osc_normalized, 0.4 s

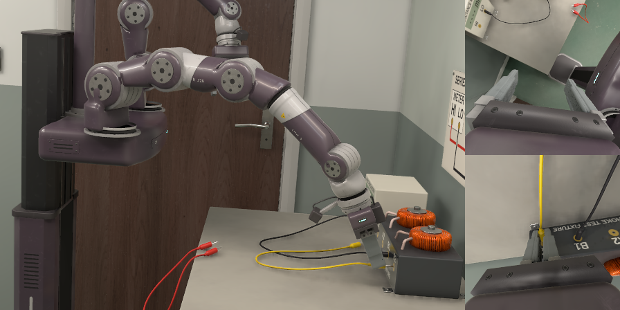R 667 -374 58, 42 1 -91, -2 100 0, 11. L 316 147 330, 14 -32 -94, -96 -29 -5, 94. Base. Camera 422 -1832 560, -5 98 -20, 100 6 6

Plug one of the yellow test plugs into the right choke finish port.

[0.062, 0.000, 0.004, 0.000, 0.000, 0.000, 1.00, -0.004, 0.000, 0.001, 0.000, 0.000, 0.000, -1.00, 0.000, 0.000, 0.000]
